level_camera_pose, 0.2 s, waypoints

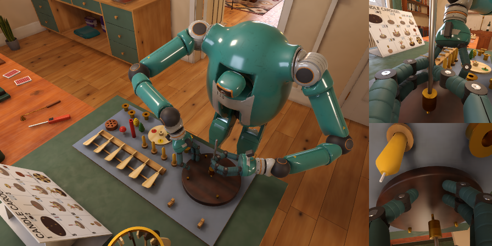R 31 801 601, 34 93 -14, 57 -8 81, 34, tips 0 -26 145, 12 25 147, -12 25 147. L 116 730 547, -99 1 11, 11 1 99, 2, tips 0 10 145, 12 -9 146, -12 -9 146. Base. Camera 850, 0 69 72, 100 0 0
R508700400534593486557492581034t500500500i500500500m500500500 L529683387401501511511501599002t500500500i500500500m500500500 B500500500

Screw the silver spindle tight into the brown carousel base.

R508701401535593486558490581038t500496501 L529684387401501511511501599000t500481490i500514493m500517492
